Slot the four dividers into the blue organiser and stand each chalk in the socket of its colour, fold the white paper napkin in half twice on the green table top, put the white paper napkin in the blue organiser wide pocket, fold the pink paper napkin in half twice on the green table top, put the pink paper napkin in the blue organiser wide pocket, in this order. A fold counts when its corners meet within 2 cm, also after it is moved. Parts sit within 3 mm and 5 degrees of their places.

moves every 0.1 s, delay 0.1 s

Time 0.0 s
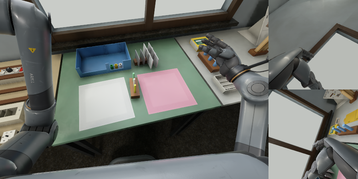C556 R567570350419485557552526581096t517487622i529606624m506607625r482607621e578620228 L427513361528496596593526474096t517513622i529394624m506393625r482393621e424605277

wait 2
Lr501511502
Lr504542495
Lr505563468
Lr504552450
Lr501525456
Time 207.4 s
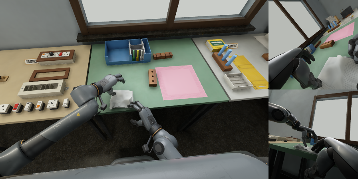C556 R499651314434562542490438578065t517506624i527587625m506589625r487540567e577610203 L480638347526590534446543428064t517493624i527413624m506413625r487460567e397604245

Rm500496500 L499501504500505500500
L500501503500504500500t500501499
L500501503t499501499
Rm500495500 L499501502500501500500
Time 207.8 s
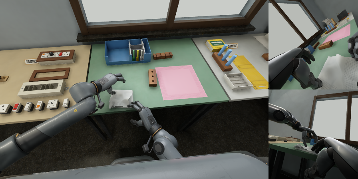C556 R499651314434562542490438577065t517506624i527587625m506588625r487540567e577610203 L480638348528590532441543431065t518494624i527413624m506413625r487460567e394599249

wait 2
Rm500495499 Lt499501500
hold
L501499501
L500496500
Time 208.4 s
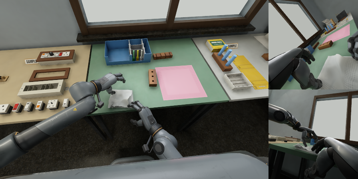C556 R499651314434562542490438577065t517506624i527587625m506588624r487540567e577610203 L479638349528590532441543432065t517494623i527413624m506413625r487460567e393599250

Rm500494500 L498488498t499500501
L496481496
L493481493
L491486491t500499500
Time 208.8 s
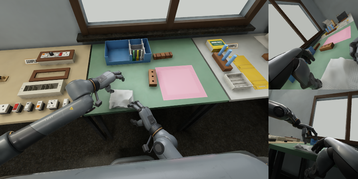C556 R499650314434562542490438577064t517506624i527587625m506588624r487540567e577610203 L478633347529590532441543432065t516494624i527413624m506413625r487460567e391597250

L493492494
L498497498
Rm500494500
hold
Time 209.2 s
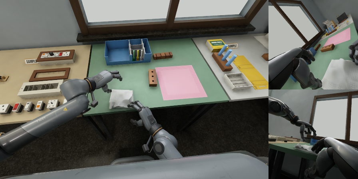C556 R499650314434562542490438577064t517506624i527587625m506588625r487540567e577610203 L476630345528590532441543432064t516494624i527413624m506413625r487460567e388593247

R500502499 L500500499500500499500
R500497499m500494500 L499498487500499493500
R500490499 L499496474501498487500
R496486499 L500494463500497482500
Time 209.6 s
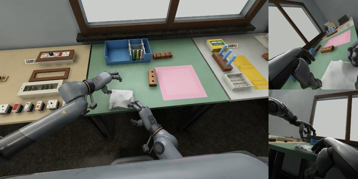C556 R499650313434563541489438578063t517506624i527587625m506584625r487540567e576609202 L476629341534588532445547431064t516493624i527413624m506413625r487460567e388593244

R492486499m500502500 L500494459499496480500
R489491499m500504500 L500501458499494479500
R487494500m500505500 L501510458498491479500
R491498500 L502519460498487481500
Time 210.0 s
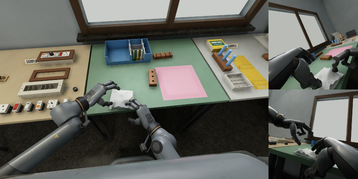C556 R495645313434563541490438578063t517506624i527587625m506585625r487540567e569609198 L477627325556575535466559427064t516494624i527413624m506413625r487460567e391597221

L502527463498483483500
L502531473499482488500
L502531484499484493500
R500506501 L501527493499487497500
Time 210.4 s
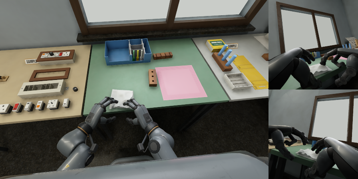C556 R493644314434563541490438578064t517506624i527587625m506587625r487540567e566609198 L478638312561562549498562422064t516494624i527413624m506413625r487460567e413604193

R499512501 L501522497500490499500
R500513500 L501515499500494500500
R501511500 L501510500
R500508500 L500507501
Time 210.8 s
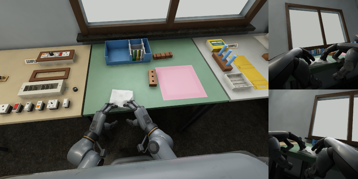C556 R494649313434563541490438578064t517506624i527587625m506587625r487540567e568610200 L478646311556562556509562422064t516494624i527413624m506413625r487460567e430606185

R499506500 L499506500
R499503500 L499504500
Rm500499500 L500502500
R500502500
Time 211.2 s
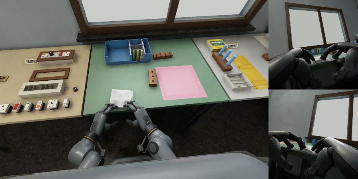C556 R494650314434563541490438578065t517506624i527587625m506589624r487540567e570611202 L478648311556562556509562422065t516494624i527413624m506412625r487460567e430607186

Rm500498500
Rm500497500 Lm500502500
hold
R502502500 L499500501
R503502500 L497500502
R504502501m500496500 L496501502
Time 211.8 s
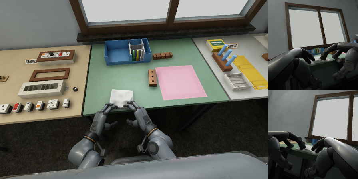C556 R494650314434563541490438578065t517506624i527587625m506589624r487540567e571611202 L478648311556562556509562422065t516494624i527413624m506412625r487460567e430607186

R505502501 L496501502m500502499
R506502501m500495500 L496501502
R507502501 L495501503
R506502501m500494500 L496500502m500502500
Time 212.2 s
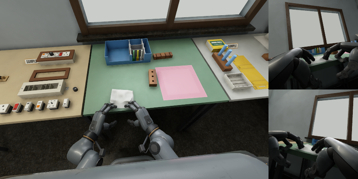C556 R495651314434563541489438578065t517506624i527587625m506589625r487540567e573611203 L476648312556562556509562422064t516494624i527413624m506413624r487460567e429607187

R505502501 L497500502
R503500501m500493500 L498499501m500502500
R502498501 L499496501
R501491500 L500488499
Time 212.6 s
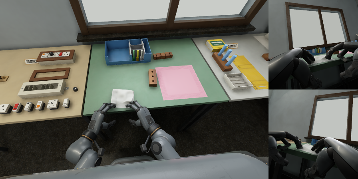C556 R497650314434563541489438578065t517506624i527587625m506588625r487540567e575610203 L475648312556562556509562422064t516493624i527413624m506414624r487460567e428606187

R501484498 L499479496m500500501
R501482493m500501500 L495476491498499500500m500499501
R502486487m500504500 L491477488496499500500
R502490485 L488479486495499501500m500499500
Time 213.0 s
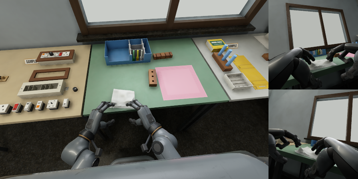C556 R497645313434563541489438578062t517506624i527587625m506583625r487540567e571608198 L474640310555562555509561421064t516493624i527413624m506414625r487460567e428603183

R502494486m500503500 L487481486495499501500
R502497491 L488485487496499501500
R501499496 L490488489497499501500
L495493494
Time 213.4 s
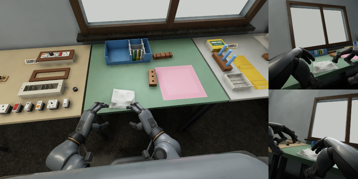C556 R498642307434563541489438578064t517506624i527587625m506587625r487540567e573604194 L468632305554567552510556417064t516493624i527413624m506413625r487460567e425596176

L498497498499500500500
hold
hold
R503503507 L507506508502500500500
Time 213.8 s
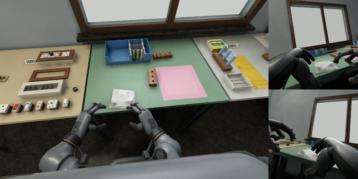C556 R498642307434563541490438578064t517506624i527587625m506587625r487540567e573604194 L467630303553568550510554416064t516493624i527413624m506413625r487460567e425593174

R506506514 L514512516505501499500
R507509517e502510513 L517514520506501499500
R505510515e503509513 L516515520505501499500
R503511508e506507511 L513518516504501499500
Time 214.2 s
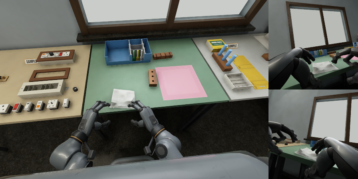C556 R500644311434563541490438578064t517506624i527587625m506587625r487540567e574607197 L471634308554565554510558419064t516493624i527413624m506413625r487460567e427600179

R502512502e509504509 L509521510503501499500
R501511501e508502507 L505520505
R500509500 L502517502
R500507500 L500512500
